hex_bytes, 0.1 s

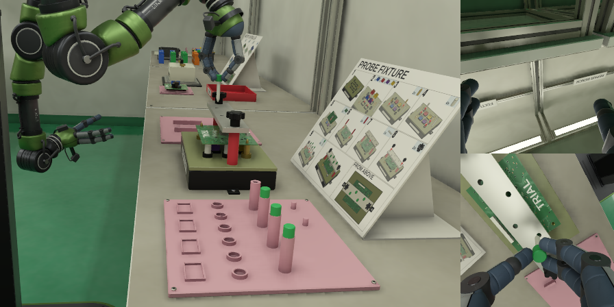R -16 123 1068, -3 100 1, -93 -3 35, 6, tips 0 -12 145, 12 11 147, -12 11 147. L -393 354 1440, 86 -31 41, -47 -13 87, 126, tips 0 75 145, 12 -74 147, -12 -74 147. Base. Camera 325, 2 28 96, 100 -6 0

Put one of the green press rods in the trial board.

7F980A7FC800800800FFF800800800800800800800800800800800800800800800000800800800800800800800800800800800800
